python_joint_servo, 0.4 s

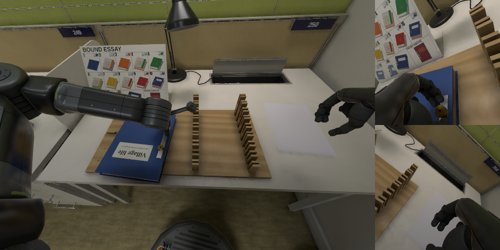R joints 87 69 -49 123 76 -88 40, 466 -281 215, 0 0 -100, 99 17 0, 30, tips 15 25 124, 24 69 125, 7 69 126, -10 40 66, -21 39 59. L joints 114 44 -112 125 56 -89 116, 477 197 64, 0 -1 -100, -85 -53 1, 27, tips 15 -26 124, 24 -67 125, 6 -68 125, -10 -40 66, -21 -39 60. Torso joints 173. Base. Head 13 40. Camera 164 18 499, 62 17 -76, 22 -98 -4
right.servo_j([1.511, 1.196, -0.861, 2.142, 1.332, -1.542, 0.692])
right.gripper.move(0.030)
right.move_thumb(0.015, 0.025, 0.124)
right.move_index(0.024, 0.069, 0.125)
right.move_middle(0.007, 0.069, 0.126)
right.move_ring(-0.010, 0.040, 0.066)
right.move_little(-0.021, 0.039, 0.059)
left.servo_j([1.982, 0.771, -1.959, 2.183, 0.985, -1.550, 2.031])
left.gripper.move(0.027)
left.move_thumb(0.015, -0.026, 0.124)
left.move_index(0.024, -0.067, 0.125)
left.move_middle(0.006, -0.068, 0.125)
left.move_ring(-0.010, -0.040, 0.066)
left.move_little(-0.021, -0.039, 0.060)
torso.move(0.173)
base.move(0.000, 0.000, 0.000)
head.move(0.222, 0.693)

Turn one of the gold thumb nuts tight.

right.servo_j([1.514, 1.197, -0.859, 2.143, 1.334, -1.544, 0.693])
right.move_middle(0.007, 0.068, 0.126)
right.move_little(-0.021, 0.039, 0.060)
left.servo_j([2.006, 0.513, -1.989, 1.888, 1.432, -1.817, 2.704])
left.gripper.move(0.022)
left.move_thumb(0.015, -0.030, 0.124)
left.move_index(0.024, -0.066, 0.125)
left.move_middle(0.006, -0.067, 0.125)
head.move(0.224, 0.694)
